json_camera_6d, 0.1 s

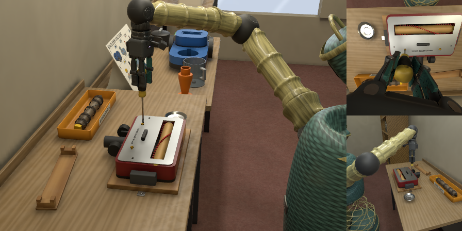R -107 -123 1456, -2 90 44, -43 39 -81, 31. Camera 744, 2 -90 -44
{"arm": {"position": [-0.107, -0.123, 1.456], "rotation": [0.900, 0.206, -0.383, -0.435, 0.394, -0.810], "gripper": 0.031}}

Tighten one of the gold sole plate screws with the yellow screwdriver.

{"arm": {"position": [-0.106, -0.119, 1.458], "rotation": [0.612, 0.354, -0.707, -0.791, 0.255, -0.557], "gripper": 0.021}}
